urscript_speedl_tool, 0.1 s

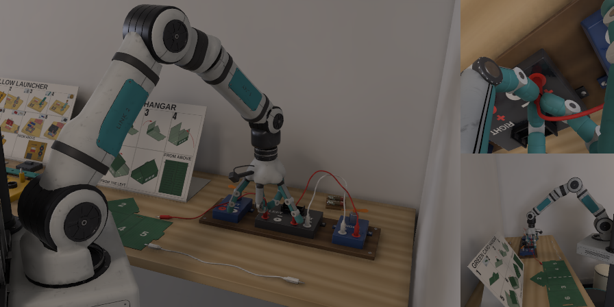R 109 557 1159, 5 100 2, 37 -4 93, 6, tips 0 -11 132, 90 -29 145, 6 9 133, -7 8 133, -100 -32 140. Base. Camera 617, 1 33 94, 100 -3 0

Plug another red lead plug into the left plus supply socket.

speedl(in_tool([-0.003, 0.004, -0.018, 0.00, 0.00, 0.00]), a=5)
rq_move(255)
set_thumb([0.000, -0.063, 0.054])
set_index([0.000, 0.000, 0.000])
set_middle([0.034, 0.047, 0.051])
set_ring([-0.031, 0.041, 0.051])
set_little([0.000, 0.000, 0.000])
set_base([0.000, 0.000, 0.00])
